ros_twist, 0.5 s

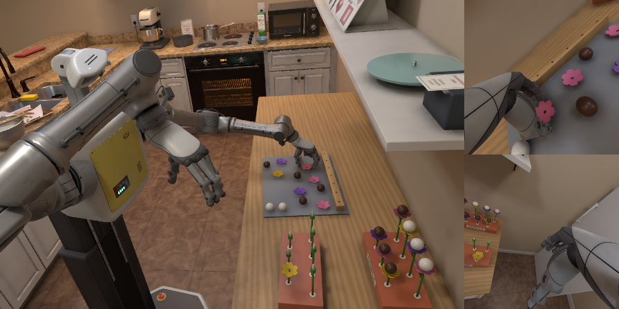R 464 -197 1348, 0 0 -100, 95 -32 0, 104, tips 9 -10 133, 25 112 135, 7 113 135, -11 113 131. L 588 661 828, 0 0 -100, -100 -7 0, 45, tips 14 -20 134, 26 -81 136, 6 -81 136, -11 -44 65. Base. Camera 754 -713 1776, -31 79 -53, 95 30 -11

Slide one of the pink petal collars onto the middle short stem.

right_twist: {linear: {x: 0.000, y: 0.000, z: 0.000}, angular: {x: 0.00, y: 0.00, z: 0.00}}
right_gripper: {position: 0.104}
right_thumb: {thumb_x: 0.000, thumb_y: 0.000, thumb_z: 0.000}
right_index: {index_x: 0.000, index_y: 0.000, index_z: 0.000}
right_middle: {middle_x: 0.000, middle_y: 0.000, middle_z: 0.000}
right_ring: {ring_x: 0.000, ring_y: 0.000, ring_z: 0.000}
left_twist: {linear: {x: 0.004, y: -0.133, z: 0.088}, angular: {x: 0.01, y: -0.01, z: -0.10}}
left_gripper: {position: 0.030}
left_thumb: {thumb_x: 0.000, thumb_y: 0.000, thumb_z: 0.000}
left_index: {index_x: 0.000, index_y: 0.000, index_z: 0.000}
left_middle: {middle_x: 0.000, middle_y: 0.000, middle_z: 0.000}
left_ring: {ring_x: 0.000, ring_y: -0.002, ring_z: -0.002}
cmd_vel: {linear: {x: 0.000, y: 0.000}, angular: {z: 0.000}}
